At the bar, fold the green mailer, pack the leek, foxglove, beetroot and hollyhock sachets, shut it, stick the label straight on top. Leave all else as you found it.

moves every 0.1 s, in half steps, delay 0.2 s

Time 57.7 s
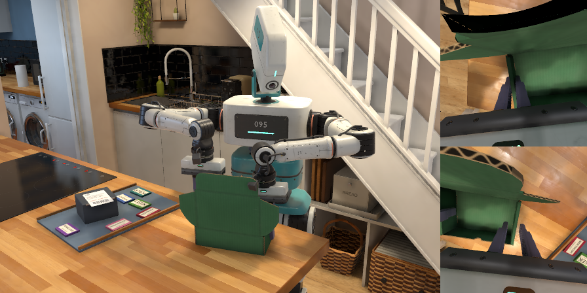C518 R484652552500600497405501530030e437588612 L532668535507600497406507533011e601599550

R570500500456456493500e470506527
R572500500456456493496e475512522 L504520499498500491491
R574498501456456493494e476518521
R576496503456456493500e479522517
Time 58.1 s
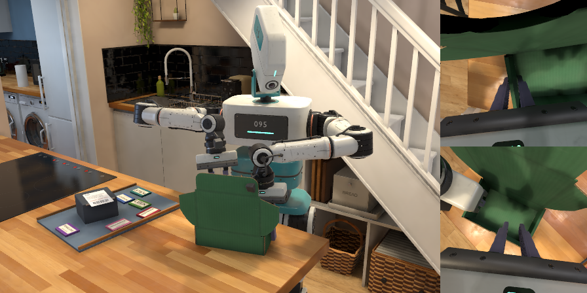C518 R499651552510594466401510496023e431588617 L532670535510599496406511532021e600599549

R576494503456458493491 Le502494501
R583498491457458491500
R589502476459458491488
R587508461467466493500
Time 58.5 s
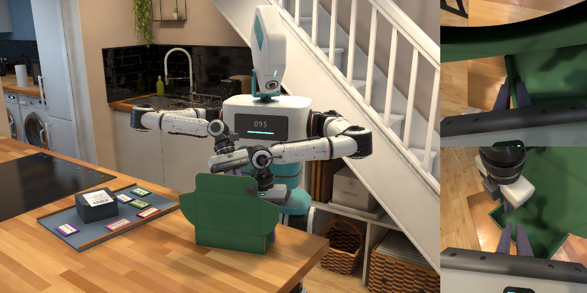C518 R516649552530577444408507461012e427592620 L533671535511599496406511532014e599599549

R575512450475474493500
R547518463485486494500
R516522486
R503524497500500500500
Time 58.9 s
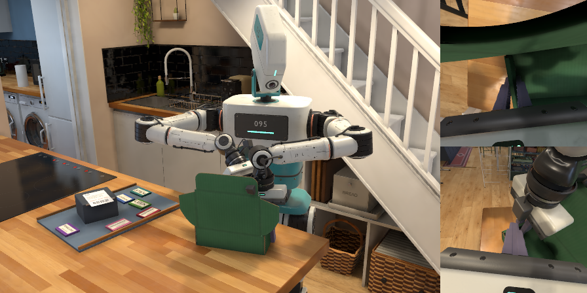C518 R534651544548561437421500439000e431602614 L533671534511599496406511532014e599598549

R501526498
R499530498
R496536501
R493544502
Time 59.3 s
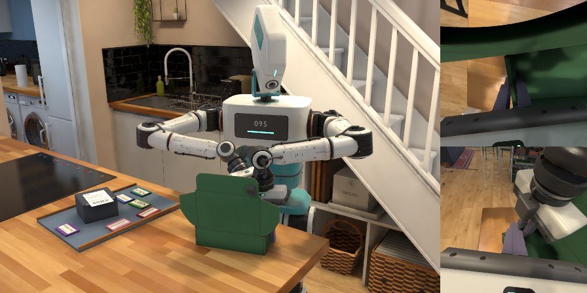C518 R536655543550559437421500438000e433607613 L533671535511599496406511532014e599599549

R489552501
R487556501
R483556502
R483556502
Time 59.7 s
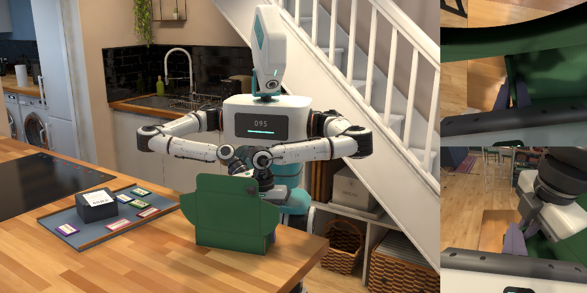C518 R537656543552555435422499437000e432610613 L533671535510599496406511532014e599599549

hold
hold
R483514502 L500494500506500510514
R483478502 L500490500509500521500
